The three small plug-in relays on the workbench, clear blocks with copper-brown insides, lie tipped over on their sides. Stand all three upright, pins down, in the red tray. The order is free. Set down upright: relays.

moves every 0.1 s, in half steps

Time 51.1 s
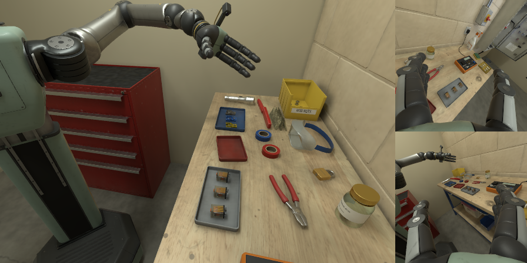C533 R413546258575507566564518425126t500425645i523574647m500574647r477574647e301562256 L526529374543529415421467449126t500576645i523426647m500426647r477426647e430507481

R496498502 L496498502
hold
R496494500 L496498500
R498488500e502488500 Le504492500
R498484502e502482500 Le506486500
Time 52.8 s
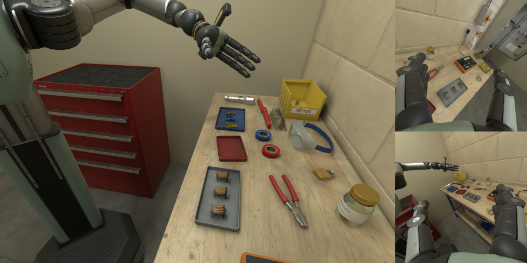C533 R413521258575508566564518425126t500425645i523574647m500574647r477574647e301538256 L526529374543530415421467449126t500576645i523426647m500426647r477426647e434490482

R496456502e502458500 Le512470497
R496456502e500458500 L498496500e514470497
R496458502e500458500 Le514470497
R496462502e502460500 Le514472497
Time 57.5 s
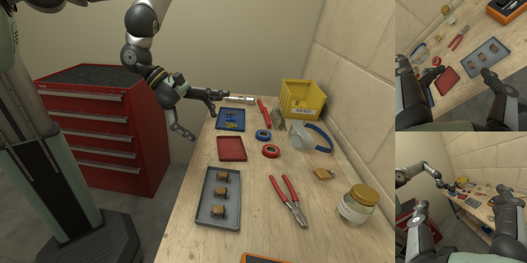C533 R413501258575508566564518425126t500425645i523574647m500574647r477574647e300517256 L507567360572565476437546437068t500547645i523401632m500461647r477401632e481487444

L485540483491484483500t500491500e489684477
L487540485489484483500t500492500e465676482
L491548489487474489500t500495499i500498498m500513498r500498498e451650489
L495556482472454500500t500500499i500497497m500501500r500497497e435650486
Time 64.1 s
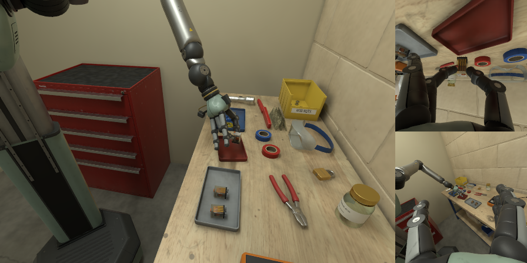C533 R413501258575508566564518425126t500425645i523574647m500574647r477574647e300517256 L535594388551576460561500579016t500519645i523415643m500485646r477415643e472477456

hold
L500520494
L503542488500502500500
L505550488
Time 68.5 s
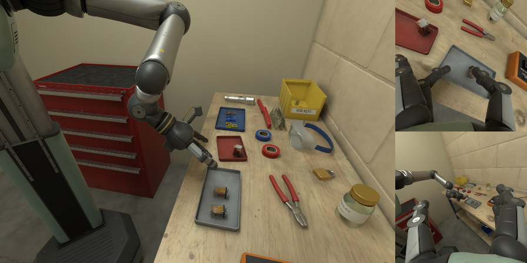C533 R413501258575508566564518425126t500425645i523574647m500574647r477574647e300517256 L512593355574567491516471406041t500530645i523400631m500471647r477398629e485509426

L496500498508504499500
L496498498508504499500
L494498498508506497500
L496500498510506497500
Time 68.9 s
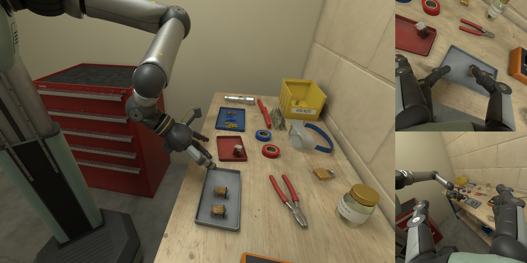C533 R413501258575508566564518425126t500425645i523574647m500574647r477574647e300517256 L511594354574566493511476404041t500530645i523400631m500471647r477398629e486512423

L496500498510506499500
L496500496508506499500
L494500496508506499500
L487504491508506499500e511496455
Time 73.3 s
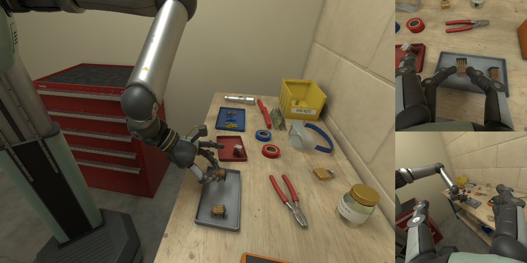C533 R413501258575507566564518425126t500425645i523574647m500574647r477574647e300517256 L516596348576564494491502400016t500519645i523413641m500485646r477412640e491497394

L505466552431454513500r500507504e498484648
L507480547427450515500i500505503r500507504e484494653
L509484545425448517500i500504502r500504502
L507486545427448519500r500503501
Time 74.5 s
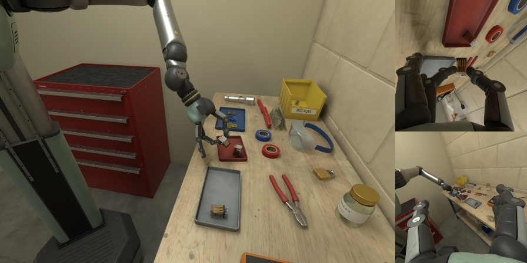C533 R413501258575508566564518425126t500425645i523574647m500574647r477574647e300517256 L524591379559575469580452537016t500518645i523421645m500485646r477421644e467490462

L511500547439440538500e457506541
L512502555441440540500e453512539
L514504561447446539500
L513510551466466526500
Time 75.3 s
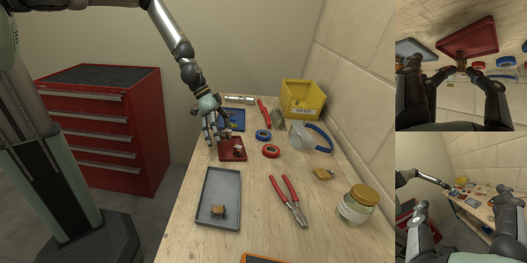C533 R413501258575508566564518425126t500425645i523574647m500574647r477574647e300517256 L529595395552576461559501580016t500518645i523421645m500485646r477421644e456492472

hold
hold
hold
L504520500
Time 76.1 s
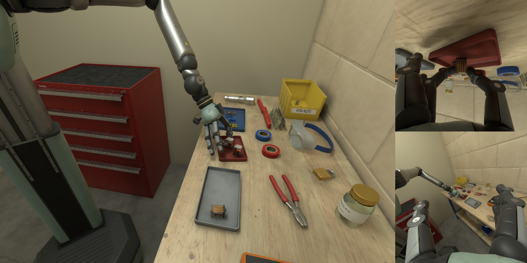C533 R413501258575508566564518425126t500425645i523574647m500574647r477574647e301517256 L531605394552576461560501580016t500518645i523421645m500485646r477421644e465491465

L498514500e521496479
hold
hold
hold
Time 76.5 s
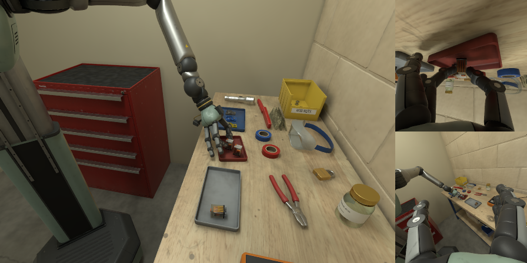C533 R413501258575508566564518425126t500425645i523574647m500574647r477574647e300517256 L531606394552576461560500580016t500518644i523421645m500485646r477421644e467491462

hold
Lt500492497m500512496r500501501
Lt500497499m500504499r500501500
Lt500501500m500499500r500500499
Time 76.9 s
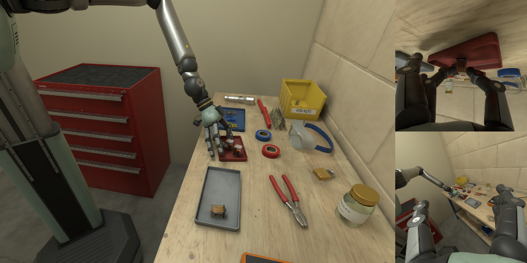C533 R413501258575508566564518425126t500425645i523574647m500574647r477574647e301517256 L531606394552576461560500580017t500519645i523421645m500484647r477422645e467491462

Lr500499500
L498500502t500501500r500499500
Lt500501500m500500499
L498498500500502500500t500504500m500498500
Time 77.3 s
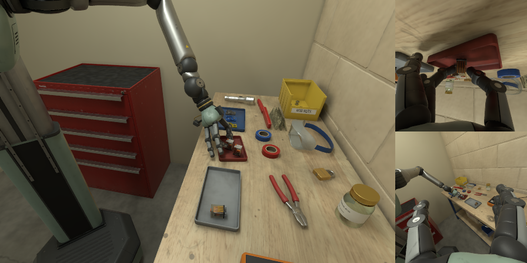C533 R413501258575508566564518425126t500425645i523574647m500574647r477574647e301517256 L531607394552576461560501580020t500520645i523421645m500482646r477421645e467491462

Lt500508500i500492496m500492500r500492496e506494494
L496494502t500510500i500486492m500489500r500486492
L494490502i500486492r500486492
L486474503t500504500i500488492m500495500r500487491
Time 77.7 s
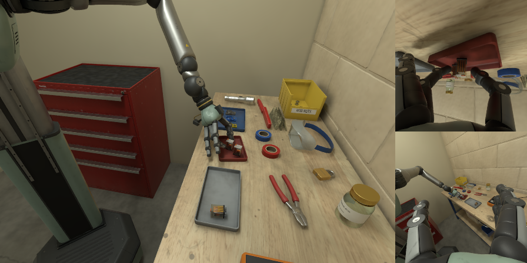C533 R413501258575508566564518425126t500425645i523574647m500574647r477574647e300517256 L531606395551576461560501580039t500529645i523407637m500472646r477407637e467490462

L476460498i500491493r500489492
L461446479504504496500
L453438453513512491500i500496497r500495496
L454452435532530476500i500496497
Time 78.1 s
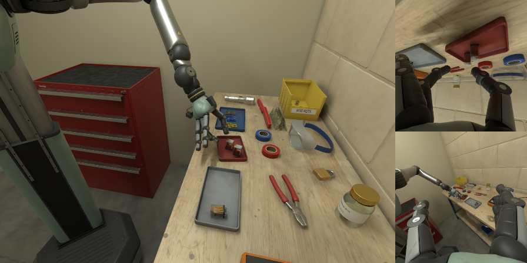C533 R413501258575508566564518425126t500425645i523574647m500574647r477574647e300517256 L523594388553576462565492575040t500530645i523401633m500471646r477398630e462487468

L463472427550548465500
L471484428561558462500i500497497
L476492436563558462500i500497497
L476496440563558464500
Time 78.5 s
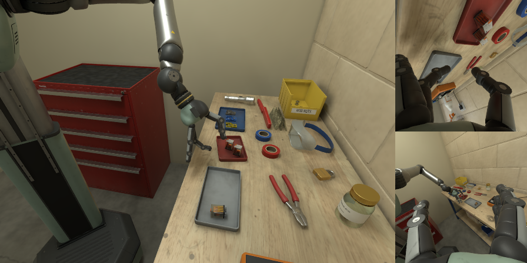C533 R413502258575508566564518425126t500425645i523574647m500574647r477574647e301517256 L517592373560575473580447528040t500530645i523400632m500471646r477397629e471488459

L476498438566558466500i500496496
L476500436568558468500
L476502436570556473500i500497498
L478504438570552475500e561532364
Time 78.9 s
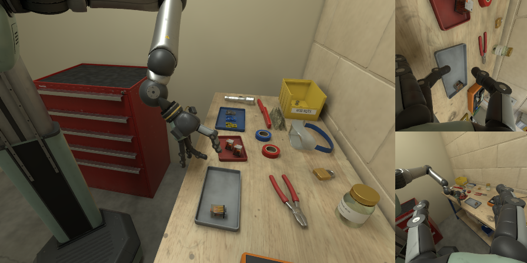C533 R413501258575508566564518425126t500425645i523574647m500574647r477574647e300517256 L512592359567572483563433462040t500530645i523399631m500471646r477397629e482494441

L480504439570550477500
L484502439571550481500
L482506441573548483500e522524313
L481506449565542486500e505490312
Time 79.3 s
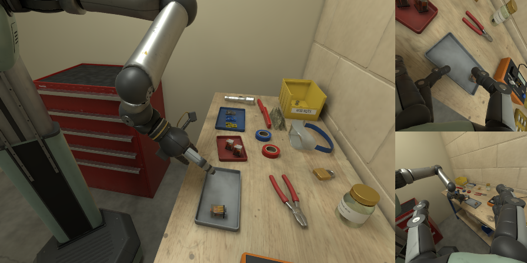C533 R413501258575508566564518425126t500425645i523574647m500574647r477574647e300517256 L508594345572569492529459414040t500530645i523398629m500471646r477397629e491501405

L487502461555534490500e487454327
L490500467553530489500e477450340
L489502455555530492500e458466351
L484508435561534494500e441484356
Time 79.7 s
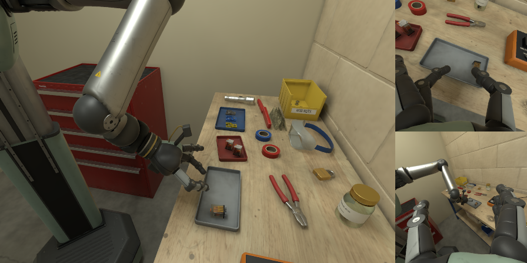C533 R413501258575508566564518425126t500425645i523574647m500574647r477574647e300517256 L506595335576565501503498400040t500530645i523398629m500471646r477397629e486492371

L486512433548526495500e447502388
L493516451522512499500e468512444
L498514474
L501508490
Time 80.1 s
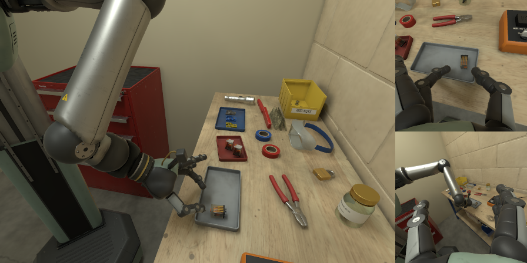C533 R413501257575507566564518425126t500425645i523574647m500574647r477574647e300517256 L504598325577563504494514401040t500530645i523398629m500471646r477397629e478493355

hold
L500500502
hold
hold
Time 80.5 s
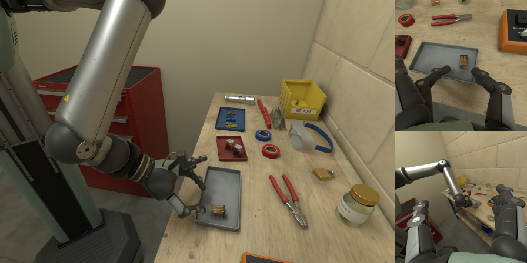C533 R413501258575507566564518425126t500425645i523574647m500574647r477574647e300517256 L505598325577564504494514401040t500530645i523398629m500471646r477397629e478493355

hold
hold
hold
L500498506
hold
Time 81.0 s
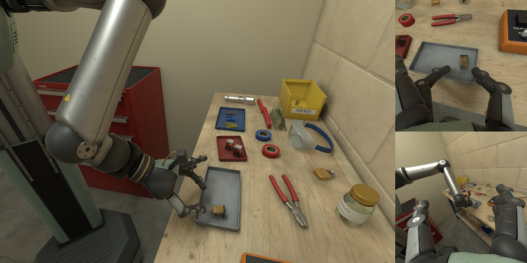C533 R413501258575507566564518425126t500425645i523574647m500574647r477574647e300517256 L505598325577564504494513401040t500530645i523398629m500471646r477397629e478493355

hold
hold
L514518501496502500500t500498500m500502500
L528536500494506500500t500495500m500505500
L534542502494506500500e513524523
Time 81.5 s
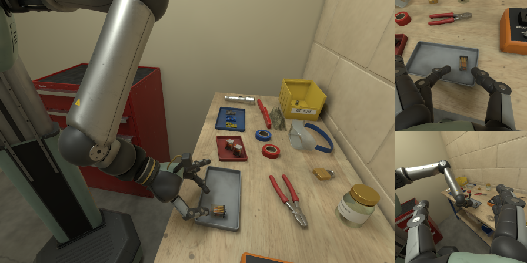C533 R413501258575507566564518425126t500425645i523574647m500574647r477574647e300517256 L508602325577564502492512401037t500528645i523398629m500473646r477397629e479495357

L530536500496506500500t500495500m500505500e512532529
L520526501t500495500m500505500e510528525
L510512501t500496500m500505500e505514512
L502504500t500496500m500505500e502510506
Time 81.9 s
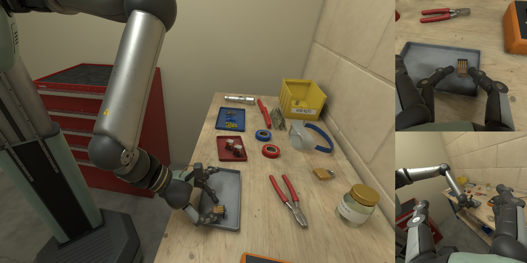C533 R413501258575508566564518425126t500425645i523574647m500574647r477574647e300517256 L513608325577563499490510401025t500523645i523398629m500479646r477397629e481500362

Lt500496500m500505500e500504500
L498498502t500496500m500505500
Lt500496500m500505500
Lt500499500m500502499
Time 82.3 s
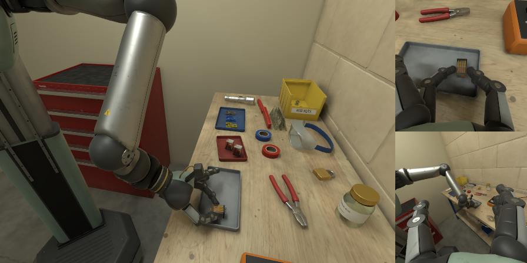C533 R413501258575507566564518425126t500425645i523574647m500574647r477574647e300517256 L513609325577563499490510401018t500519645i523398629m500483647r477397629e481501362

Lt500495498i500503502m500508496r500502501
Lt500491497i500506505m500514494r500505504
L498494504t500490496i500506505m500515494r500506505
L495478508t500490496i500506505m500515494r500506505e507494513
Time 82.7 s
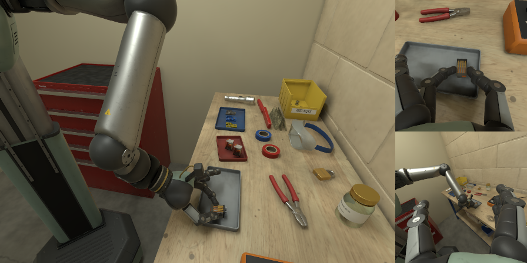C533 R413501258575507566564518425126t500425645i523574647m500574647r477574647e300517256 L513608325577563499490510401016t500519645i523402633m500485646r477402633e481500362

L493460516498498500500t500490496i500506505r500506505e516484525
L497444542488492501500i500507505r500507505
L501436568474482504500i500507504r500507504
L505448580451468507500i500507504r500507504
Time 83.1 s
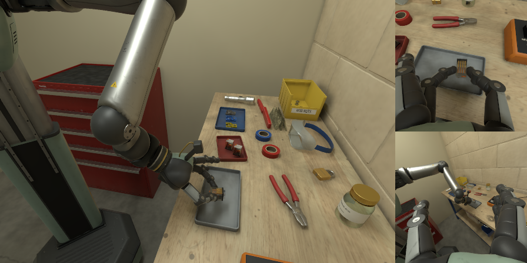C533 R413502257575507566564518425126t500425645i523574647m500574647r477574647e300517256 L513598333576565497497500400016t500518644i523411639m500485646r477410639e487494375

L507466581433454510500i500507504r500507504
L509480577425448513500i500507504r500507504
L509484571425448517500i500506503r500507504
L509488569427448519500
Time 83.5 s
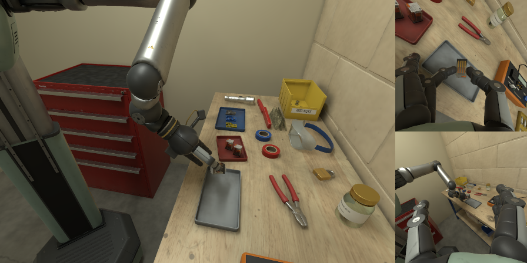C533 R413501258575507566564518425126t500425645i523574647m500574647r477574647e300517256 L515592350572569489534452420016t500518644i523419644m500485646r477418643e491491409

L509490569427446519500i500503501
L507494573428444521500
L509494575428444523500
L513494575430444525500e430498620
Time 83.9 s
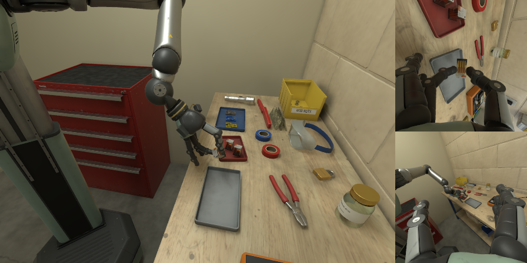C533 R413501258575508566564518425126t500425645i523574647m500574647r477574647e300517256 L518591366567572481568431476016t500518644i523422645m500485646r477421645e479493447

L515494575432444528500e432488594
L513498573434444530500e434488582
L513498571434442532500e433494572
L511500571438442534500e434502560
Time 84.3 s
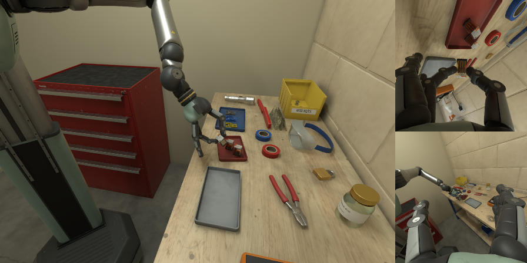C533 R413501258575508566564518425126t500425645i523574647m500574647r477574647e301517256 L521591381561574472578452541016t500518644i523422645m500485646r477421645e464491466

L513502575439440536500e432508558
L513504581446446534500
L514508587456454531500
L515512569473472518500
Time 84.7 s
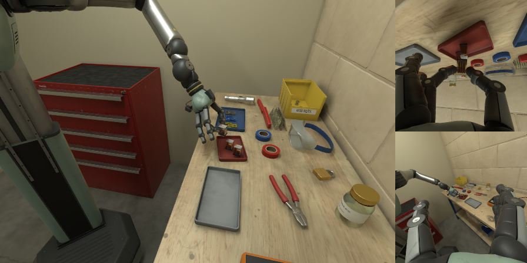C533 R413501258575508566564518425126t500425645i523574647m500574647r477574647e301517256 L524592399554576465558496581016t500518644i523422645m500485646r477421645e450492477

L513514543
L507512522
L501506512
hold
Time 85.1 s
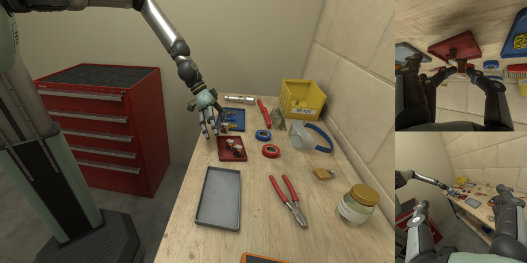C533 R413501258575508566564518425126t500425645i523574647m500574647r477574647e301517256 L527595405554576464555501583016t500518644i523422645m500485646r477421645e448492477

L498498502
hold
hold
hold
hold
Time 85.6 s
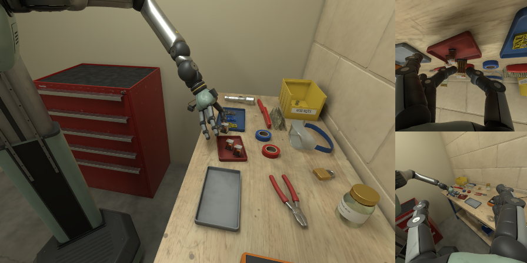C533 R413501258575508566564518425126t500425645i523574647m500574647r477574647e301517256 L527595406554576464555500583016t500518644i523422645m500485646r477421645e448492477

L496496498
hold
hold
L496498500
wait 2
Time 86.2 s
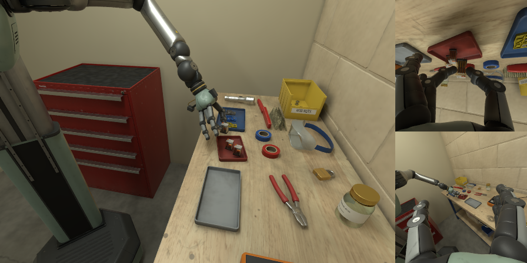C533 R413501258575508566564518425126t500425645i523574647m500574647r477574647e301517256 L527595405554576464555500583016t500518644i523422645m500485646r477421645e448492477

L502520498
L508542495e529522480
L508548495
L506542496
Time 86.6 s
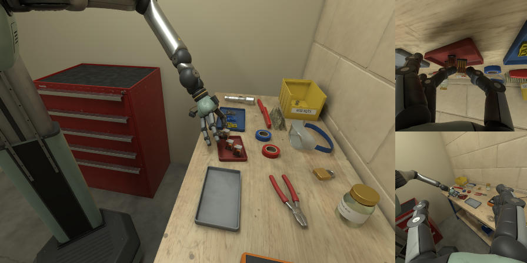C533 R413501258575508566564518425126t500425645i523574647m500574647r477574647e300516256 L528602404554576464555500583016t500518644i523422645m500485646r477421645e453496474

L502530498
L498514500e523496484
hold
L494502502
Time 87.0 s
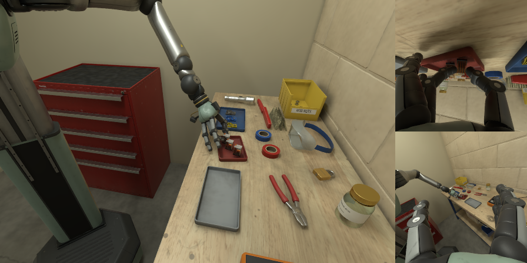C533 R413501258575508566564518425126t500425645i523574647m500574647r477574647e300517256 L529607404554576464555500583015t500518644i523422645m500485646r477421645e457496471

hold
hold
Lt500492498i500501500m500511497
Lt500497499i500501500m500504499e511494493
